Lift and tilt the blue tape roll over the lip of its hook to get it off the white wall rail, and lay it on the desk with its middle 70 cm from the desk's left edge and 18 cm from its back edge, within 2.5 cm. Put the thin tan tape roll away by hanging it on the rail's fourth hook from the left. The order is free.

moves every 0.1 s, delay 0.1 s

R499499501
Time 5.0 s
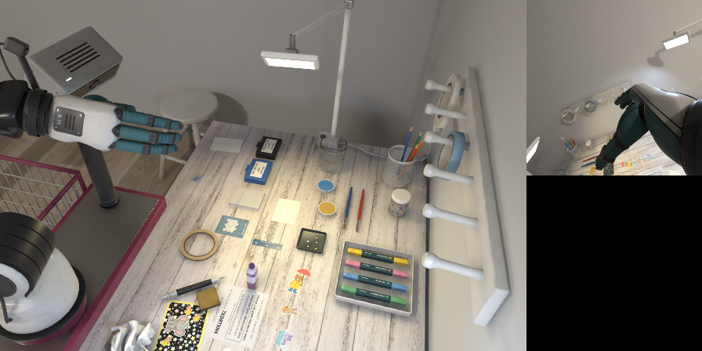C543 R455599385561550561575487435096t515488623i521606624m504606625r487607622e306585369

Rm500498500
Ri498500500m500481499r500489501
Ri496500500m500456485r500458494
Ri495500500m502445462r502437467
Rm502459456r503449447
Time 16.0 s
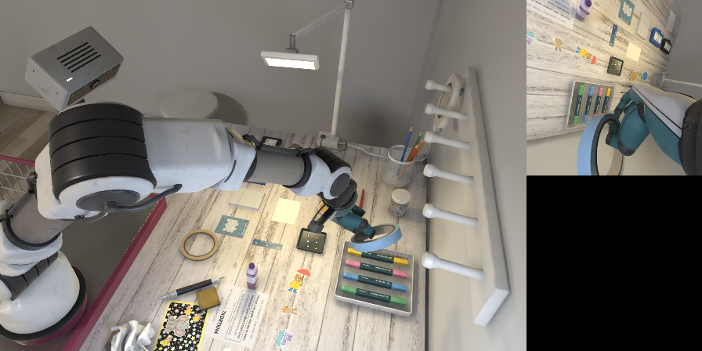C543 R551679391574564481470557576002t518534606i520555608m506546562r490543556e454579339

R493517486513514504500t499502498i501492494e502511477
R493517486513515504500t499503498i501491494e501512477
R493517486513515505500i502492494e502513477
R493517486512514505500t499504497i502491493e501513477
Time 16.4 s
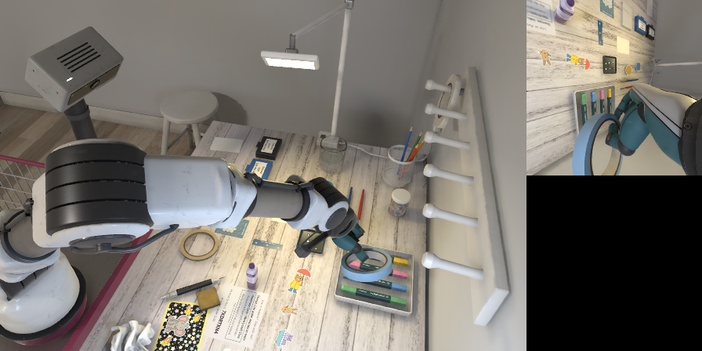C543 R548687385565573478485540590002t518533607i519555608m506546562r490543556e455584329

R494517485512514504500t499506497i502489493e501514477
R494517485513515504500t498502498i500492494e500514478
R493517486513515505500t499502499e500515478
R493517486513514505500t500503498e499514479
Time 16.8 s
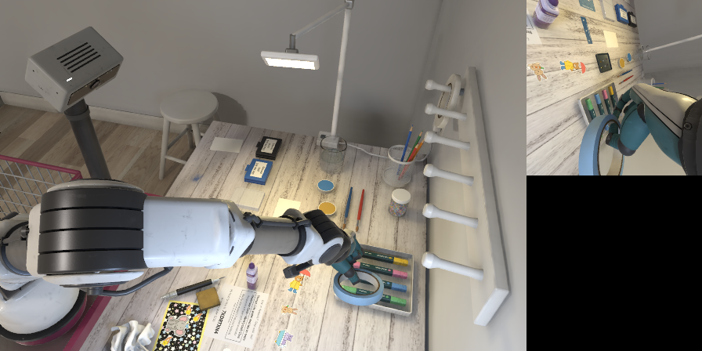C543 R545695378555581480503522597002t518533607i519555608m506546562r490543556e455589320

R493519486512514504500t499505497i502490493e500515481
R494523485512515504500t499503498i502492495
R494530488510512504500
R496536492507508502500
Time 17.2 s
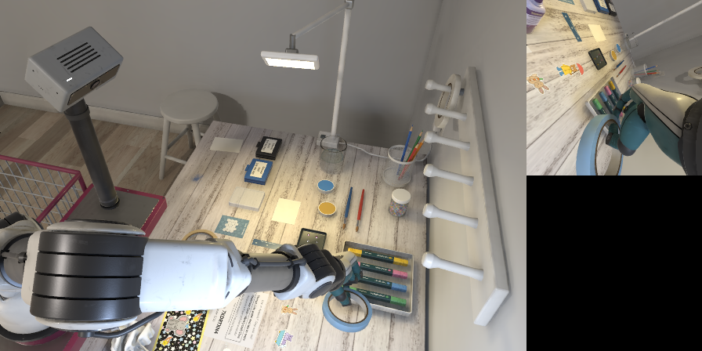C543 R543705372546588484523505597002t518533607i521555608m506546562r490543556e455595312

R498535498503504501500
R498531500
R499520501500500500500t499504497
R500508500t499503498
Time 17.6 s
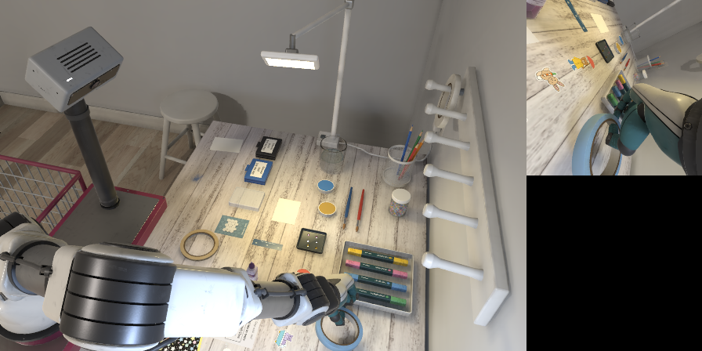C543 R542719371543589486528501596002t518533607i520555608m506546562r490543556e460603311

hold
R499498501
hold
hold
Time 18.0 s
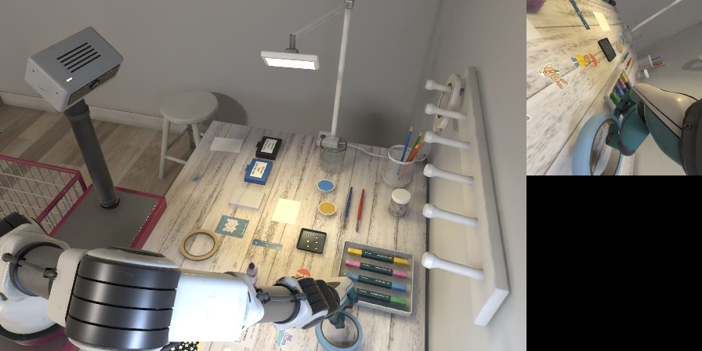C543 R542721371543589486527501596002t518533607i520555608m506546562r490543556e461604311

R499506503499500498500
R499514504498500497500
R498517505498500496500
R498514504498500497500
R499508503499500498500
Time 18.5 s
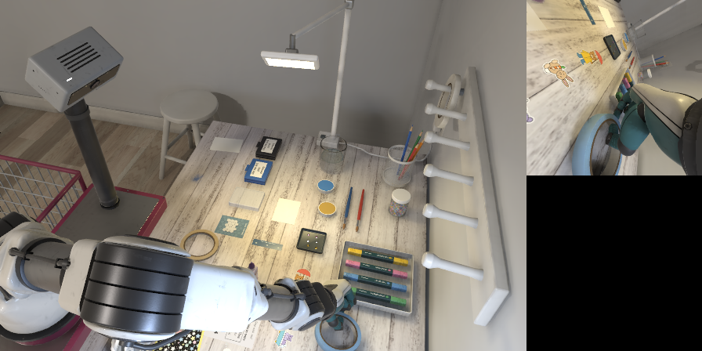C543 R542725372546587485527502596002t518533607i520555608m506546562r490543556e465605315

hold
Rt500504498
Rt500506497i501491494m500500501
R499500501t500505498i501492495
Rt500502499i500497498m500499500
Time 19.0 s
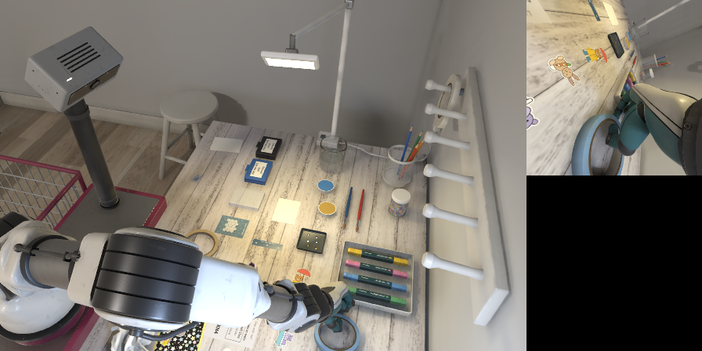C543 R542728372548586484528502596002t518533607i520555608m506546562r490543556e466605318

Rt500499500i499501500m500500499
Rt500496501i499503500
Rt500494501i500505500
Rt498490498i498516500m500499505r500498504
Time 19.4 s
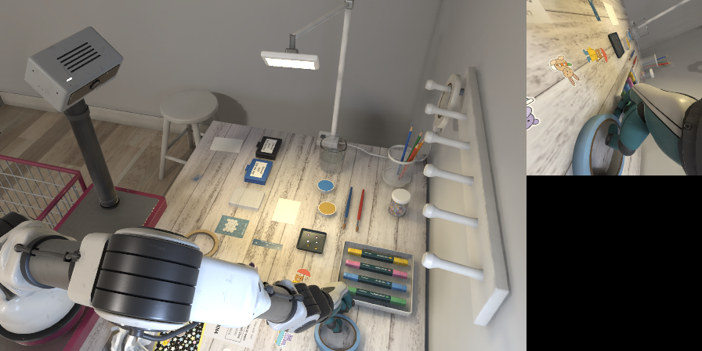C543 R541728372548586484528502596004t518532607i520556607m506545562r490543556e466605318

Rt499493499i498513500r500497506
Rt499497499m500498508r500497507
Ri498504500m500499507r500499506
Ri498502500m500500506
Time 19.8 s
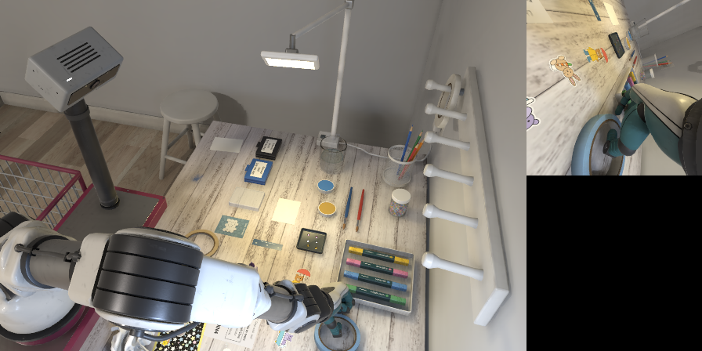C543 R541728372548586484527502596019t517523606i518570607m506544568r490540561e466605318

R499496501r500501503
R499485501i499500500m500500502
R498471502i500499500
R493459505500498501500i500498500
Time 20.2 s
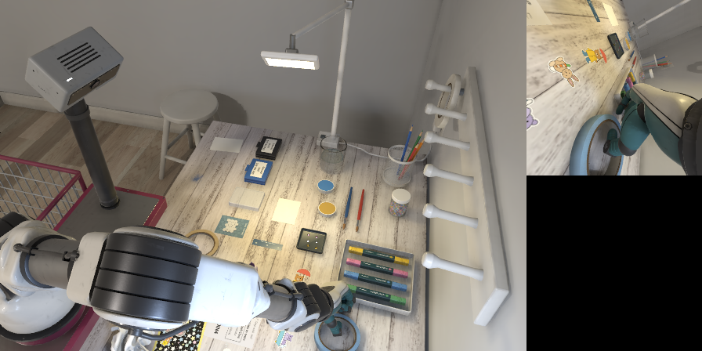C543 R541726372548586484527502596019t517524606i517572607m506544574r490540566e465604318

R486454509500496502500
R475457516499492504500
R467464522499490506500
R461470526499488507500
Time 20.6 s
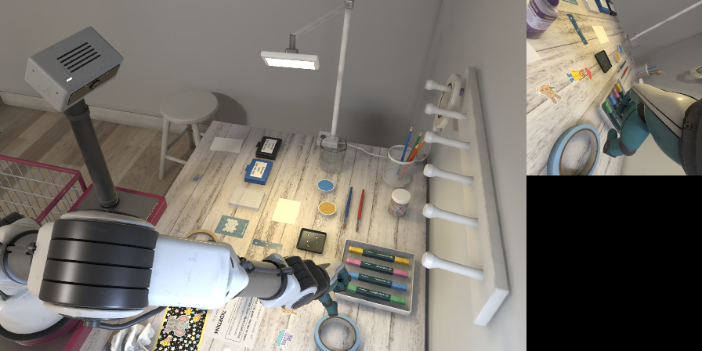C543 R536709376546588487522504598018t517524606i517570607m506543574r490540566e455594314

R460474527499487507500
R458475528499486507500
R458477528500487508500
R457481529500487508500
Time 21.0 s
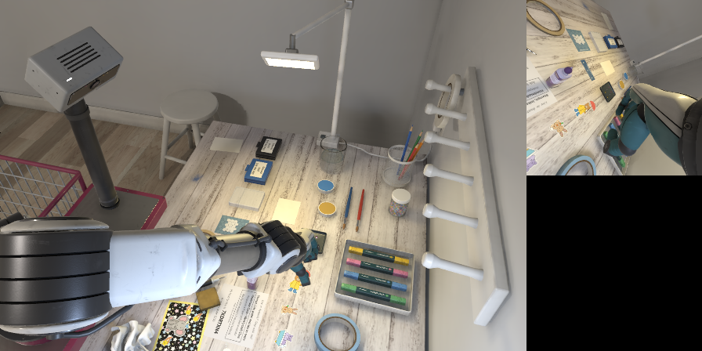C543 R519698387540591493503507600018t517524606i517570607m506543574r490540566e447590309

R456485530499486508500
R456489531499486508500
R455494531499486509500
R455501531500486509500
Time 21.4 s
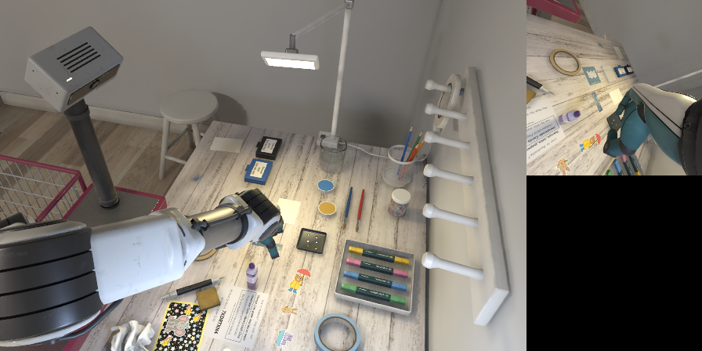C543 R500691399531595498483508598018t517524606i517570607m506543574r490540566e445590307

R455506531500486508500
R455511531499486508500
R457515531499486508500e528517516
R458520530499486508500e531520518
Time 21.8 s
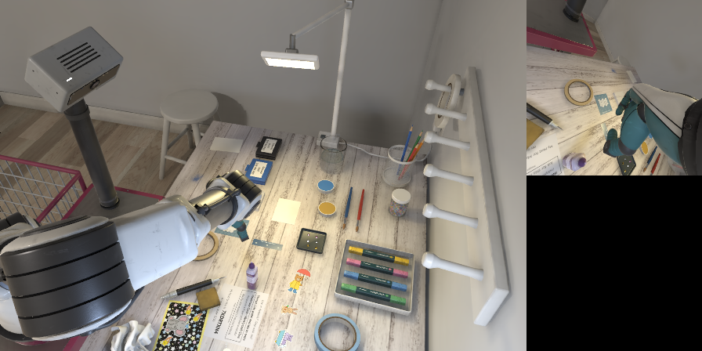C543 R483693410521598502465506594018t517524606i517570607m506543574r490540566e452593311

R459523528499487507500e532520523
R460525527499488507500e532520527
R461525527499488507500
R461524526500488507500
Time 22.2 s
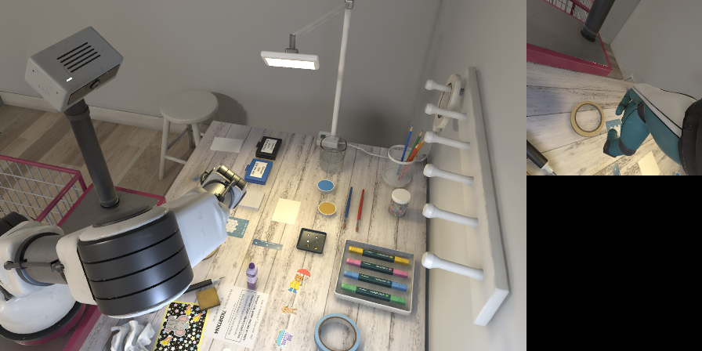C543 R465702422510599503447503585018t517524606i517570607m506543574r490540566e465600321

R463523525500488506500
R471518519499491505500
R479512514499494503500
R499499500500500500500
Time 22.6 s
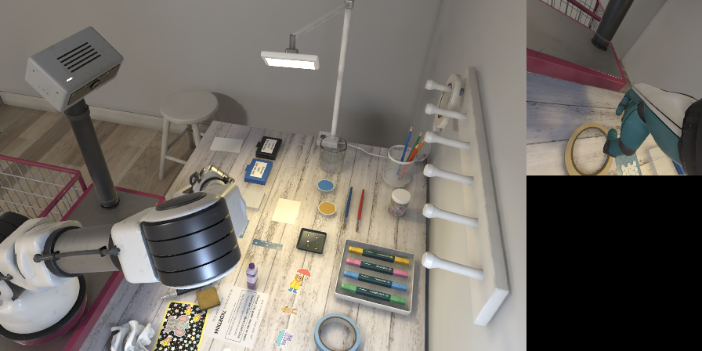C543 R449713432500600503433498574018t517524606i517570607m506543574r490540566e477609336

hold
hold
hold
hold
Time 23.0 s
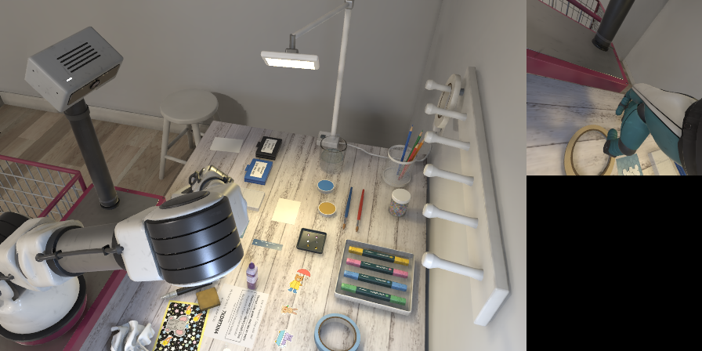C543 R448714433499600503432497573018t517524606i517570607m506543574r490540566e477609336

R500500501
R501504503500504500500
R501510505500509500500
R502516506500513500500
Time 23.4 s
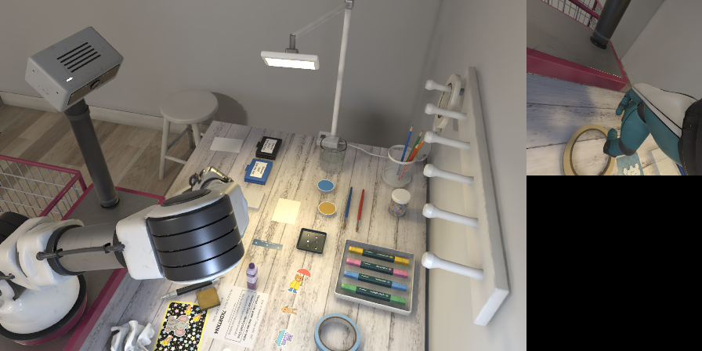C543 R449715434499600503435497576018t517524606i517570607m506543574r490540566e477609336

R503519507500515501500
R503519507500515501500
R502517506500513500500
R502516504500510499500
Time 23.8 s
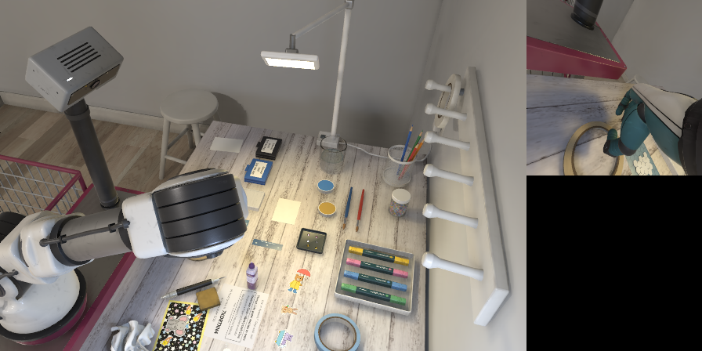C543 R450723436498600503452497588018t517524606i517570607m506543574r490540566e477607344

R501515502500506500500
R500513501
R499511501
R499507500500500499500
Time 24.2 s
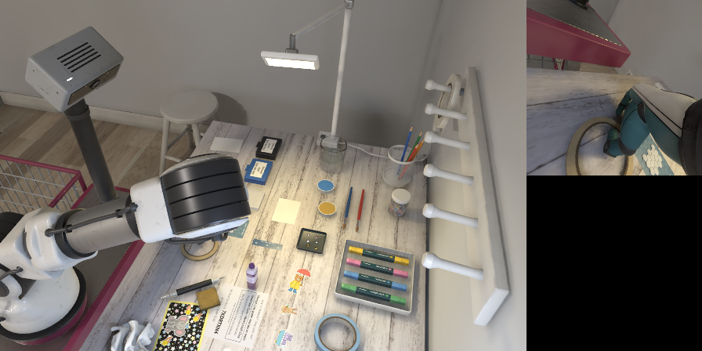C543 R450730437498600503459497591018t517524606i517570607m506543574r490540566e479607351

hold
hold
Rt501504502i501496501
Rt501504501
hold
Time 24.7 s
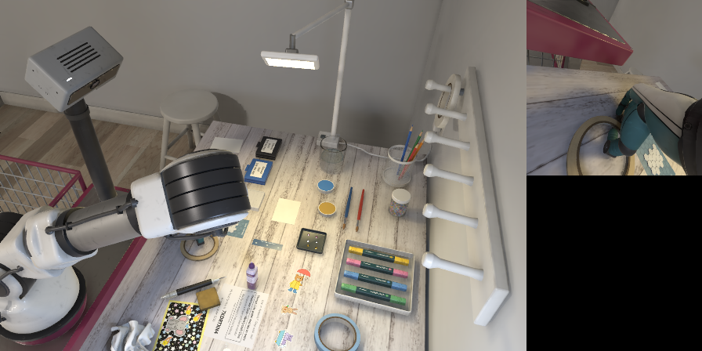C543 R450730437499600503459497591018t516524605i517570607m506543574r490540566e479606353

Ri500496501
Rt501503501i500496501
Ri500496501
Rt500498501i500496501
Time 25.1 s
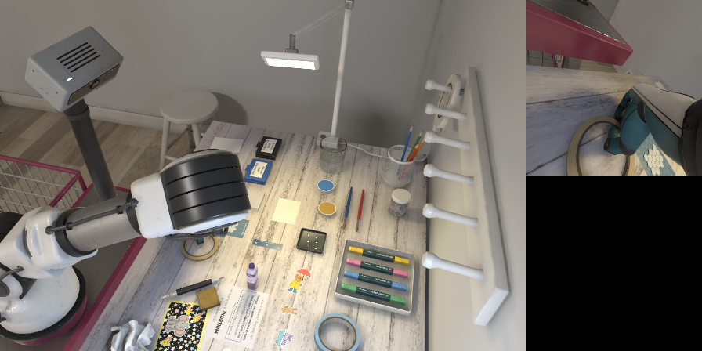C543 R450730437499600503459497591012t517527605i518564607m506543574r490540566e479606353

Ri500496501
R499503500i500496501
Ri500496501
Ri500496501
Ri500496501
Ri500496501
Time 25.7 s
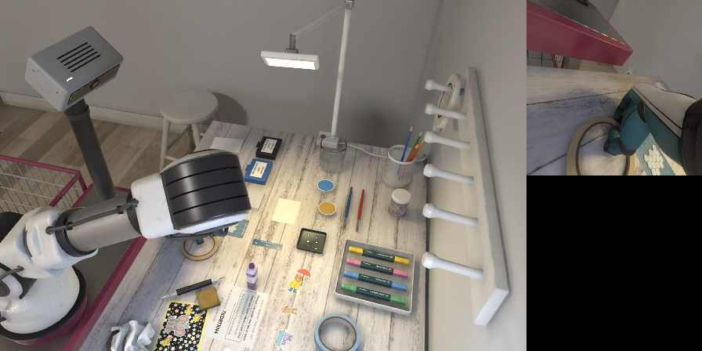C543 R450730437499600503459497591010t517526605i518558607m506543574r490540566e479606353

Ri500496501
Ri500500501
Rt501505500i501496498m500500499r500500499
Rt501510498i502492496m500500497r500500497
Rt501514496i502488493
R499501501m500500497r500500497
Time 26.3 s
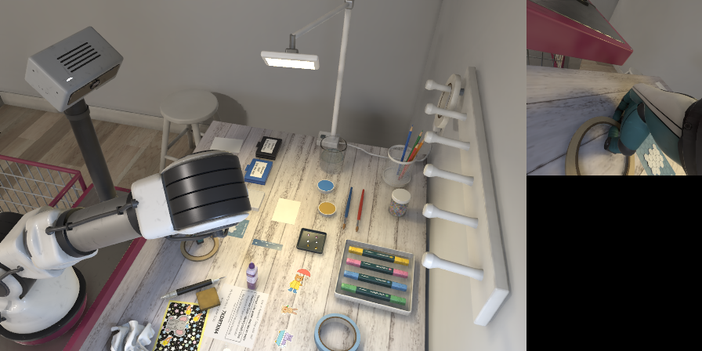C543 R451730437499600503459497591004t517529605i520554606m506543573r490540565e479606352

R499495501t501511496i501487493m500500497r500500497
R499488501i501486492m500500497
R499482501t502509494m500500497r500500497
R499480500
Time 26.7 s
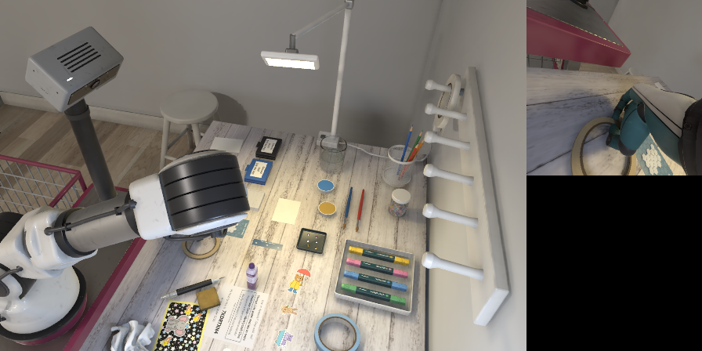C543 R451728437499600503459497591002t517533607i520555608m506543569r490540561e478605351

R499481500m500500497r500501497
R499483500
R499489500m500500497r500501498
hold
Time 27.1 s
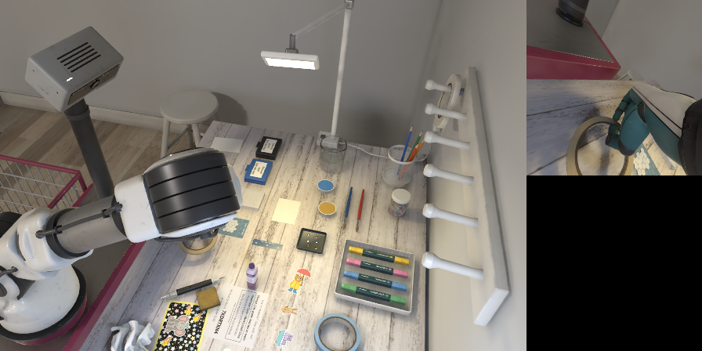C543 R450721437499600503459497591002t518533607i519555608m506543565r490541558e475601347

Rt500510493m500501498r500501498
hold
R501498500t500508494i503487492m500502499r500501499
R508490497497498498500t500506494i502489493
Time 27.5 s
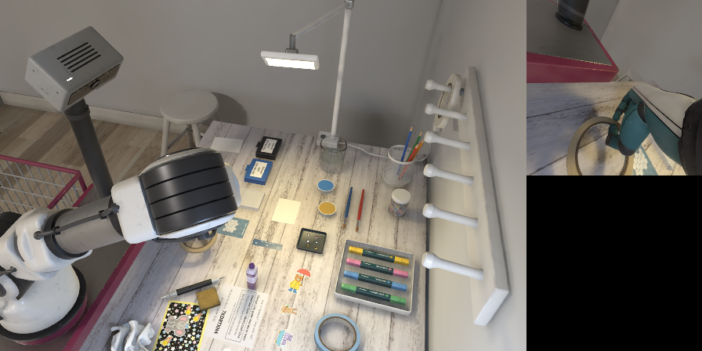C543 R450720437499600503459497591002t518533607i519555608m506544563r490542556e474601346

R517480494494495495500t500505495i502490494
R525470491491493493500t500503496i501491495
R530465488488491492500t500502497i499492495
R534462486487490491500
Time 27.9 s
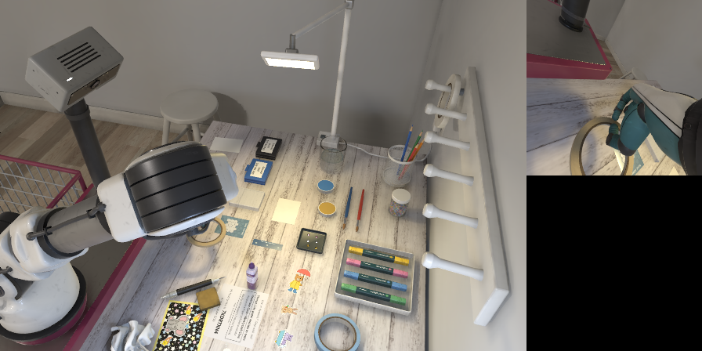C543 R457713434505600496454506589003t517533607i519555609m506546563r490543556e470595344

R534463486487490491500t500502497
R535464486486490491500t500502497i501493496
R535465486486490491500
R536467486486490490500t500502497
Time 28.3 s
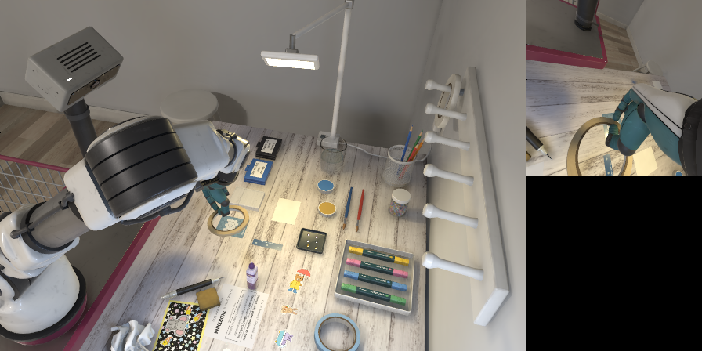C543 R472698427519596479444528578003t518532607i519555608m506546563r490543556e462585343

R536469485486490490500
R535472485486490490500
R535473485486490490500
R535476485486490490500
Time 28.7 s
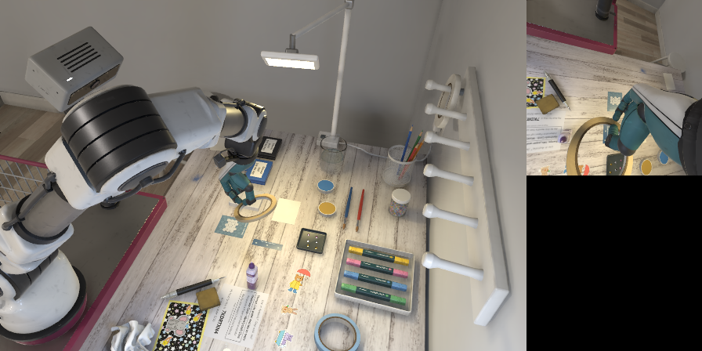C543 R488684420536587466439549562004t518531606i519555608m506546563r490543556e456579348

R535478485486490490500e497495512
R535479485486490490500
R535481485487490490500t499502498i501494497
R536481485486489489500
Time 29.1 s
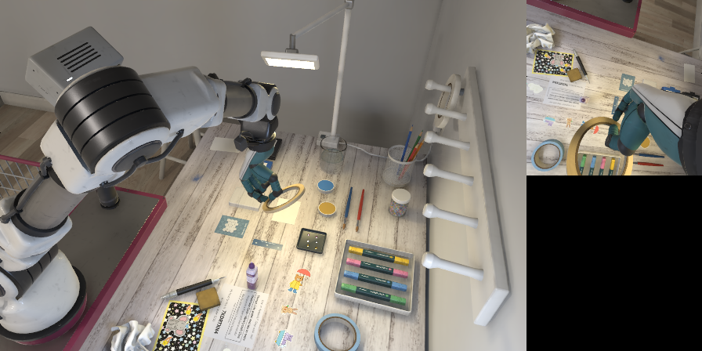C543 R504675413552574457440568542004t518531606i519555608m506546563r490543556e454576352

R535482484486490490500
R535481484486490490500i501494496
R536481484487490490500
R535482485487489490500e502501506
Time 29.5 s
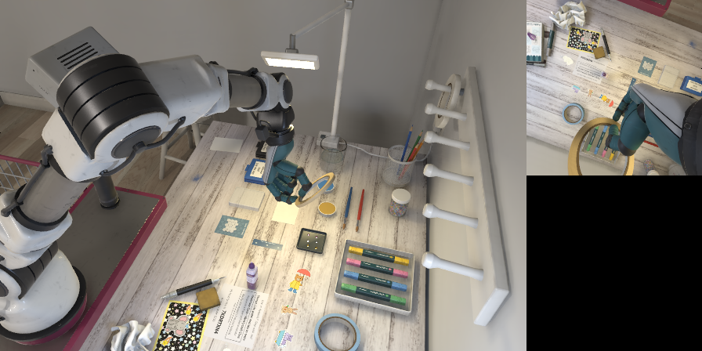C543 R520666406568556453445582519004t517531606i519555608m506546563r490543556e454575357

R536482484486489489500e503502504
R535482484486490489500
R535482484486490490500
R535482483487490490500
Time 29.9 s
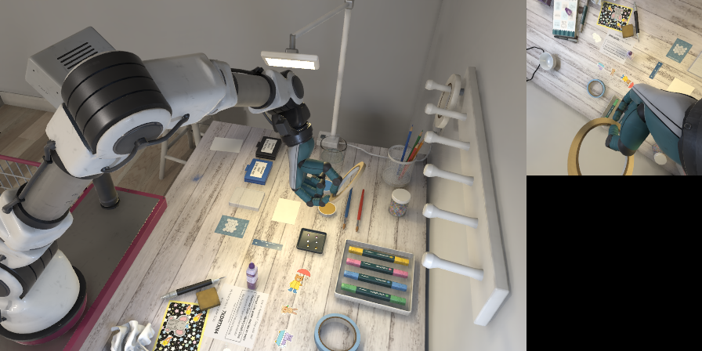C543 R535658400581537455457590496004t517531606i519555608m506546563r490543556e454575359

R535482483487489490500
R534482484487490490500
R532484485488490491500
R526488488490492493500
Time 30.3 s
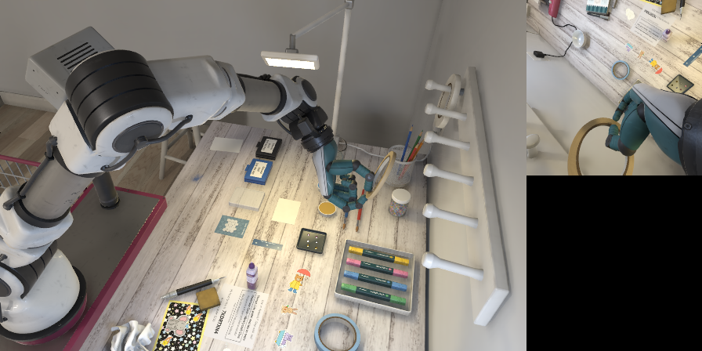C543 R551650392591517462471592473004t517531606i519555608m506546563r490543556e455575360

R519491491493494495500
R509495496496497497500
hold
hold
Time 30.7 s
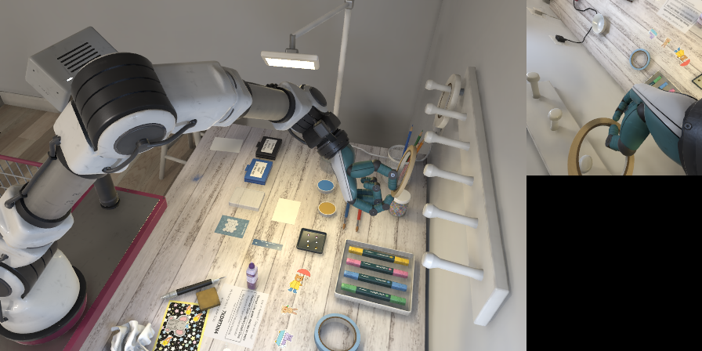C543 R559646389595507469480590462004t517531606i519555608m506546563r490543556e456576360

R508500497500499498500e506506495
R518501492500498497500
R523502490500498497500
R524501492
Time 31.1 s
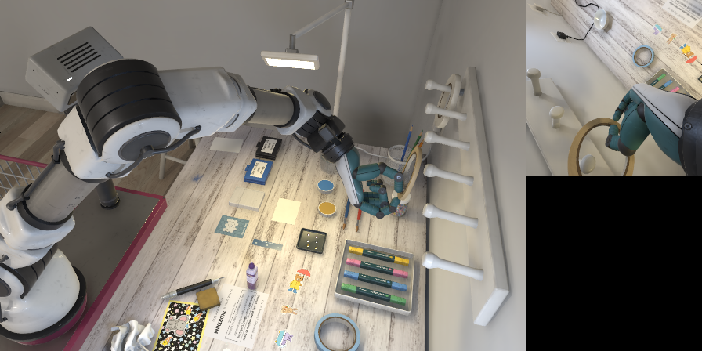C543 R562646388595505470483590461004t517531606i519555608m506546563r490543556e458578358

R523502493
R522504494
R520504495
R518506495
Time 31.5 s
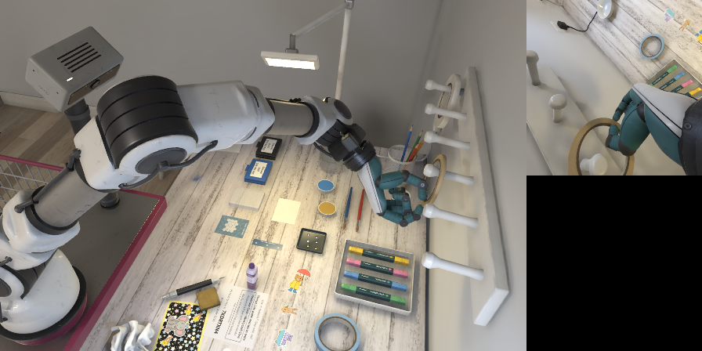C543 R574648384596503471485591461004t517531606i519555608m506546563r490543556e463583358

R511506497
R505507499
R501503500
R499501500
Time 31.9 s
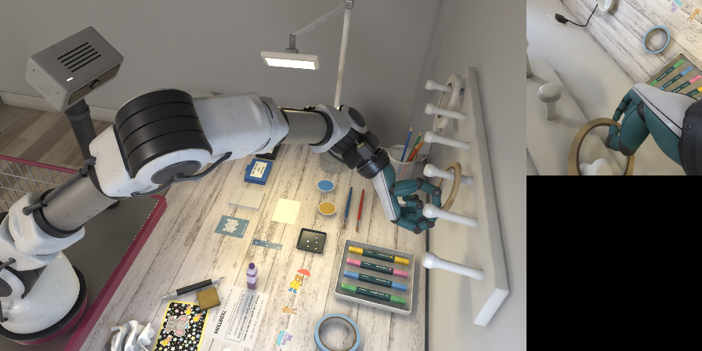C543 R579651382596503471485591461004t517531606i519555608m506546563r490543556e466587358

hold
hold
Rt499502499i501496498
Rt499501499i500499499
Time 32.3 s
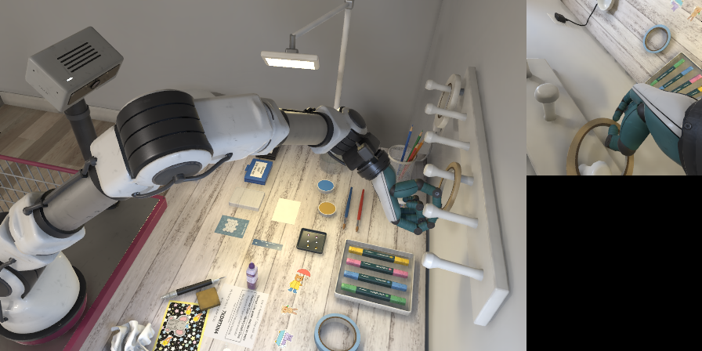C543 R579651382596503471485591461004t518531607i519554607m506546563r490543556e467587358

Rt500499500i500501500
Rt500496501i500504500
Rt500494501i499506500
Rt499490500i498514500m500499505r500498504
